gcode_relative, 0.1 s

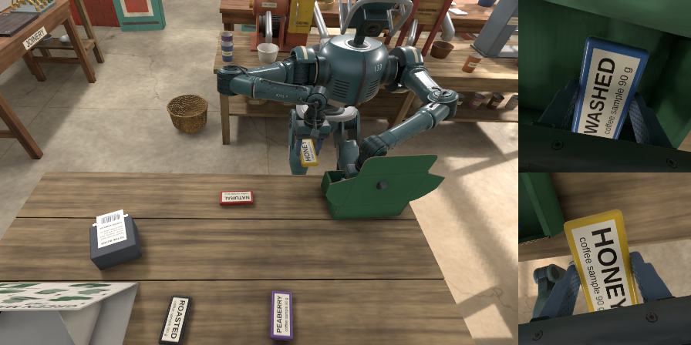R 363 -233 145, 9 -1 -100, 0 -100 1, 58. L 484 -78 60, -1 0 -100, 0 -100 0, 58. Base. Camera 1074 -519 828, -67 11 -73, 11 99 5

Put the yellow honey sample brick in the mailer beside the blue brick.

T1 G91 G1 X0.0 Y0.0 Z0.0 A0.0 B0.0 C0.0 S54.8
T2 G91 G1 X-0.2 Y-0.2 Z-11.2 A0.0 B0.0 C0.0 S54.6
